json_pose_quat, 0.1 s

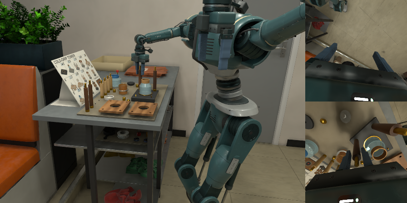R 290 -537 155, 0 0 -100, -63 78 0, 31. L 290 420 413, 0 0 -100, 0 100 0, 110. Base. Camera 603 1025 534, -23 -91 -34, -97 24 2
{"right": {"position": [0.290, -0.537, 0.155], "rotation": [0.001, -0.335, 0.942, 0.000], "gripper": 0.031}, "left": {"position": [0.290, 0.420, 0.413], "rotation": [0.000, 0.000, 1.000, 0.000], "gripper": 0.110}, "base": [0.000, 0.000, 0.000]}

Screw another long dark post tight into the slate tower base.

{"right": {"rotation": [0.001, -0.540, 0.842, 0.001], "gripper": 0.036}}
